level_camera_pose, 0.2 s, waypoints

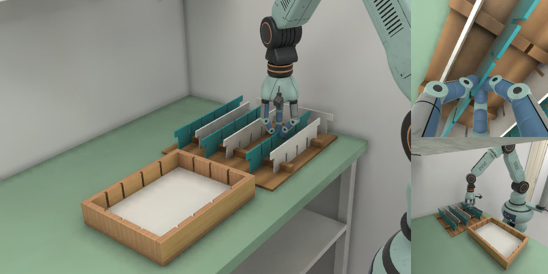R 156 532 1125, 0 100 0, -77 0 64, 0, tips 0 -9 146, 5 5 145, -5 5 145. Base. Camera 599, -2 43 90, 100 5 0
R539633531500600500423500564000t500500500i500500500m500500500 B500500500

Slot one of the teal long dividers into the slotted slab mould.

R538632532500600500423500564036t500528480i470480470m531481470
